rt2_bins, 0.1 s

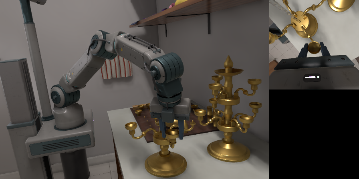R 424 -500 178, 11 23 -97, 84 -54 -3, 42. Base. Camera 209 -1083 479, 18 96 -23, 97 -20 -10

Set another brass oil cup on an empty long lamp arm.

0 128 128 128 128 128 128 180 128 128 128
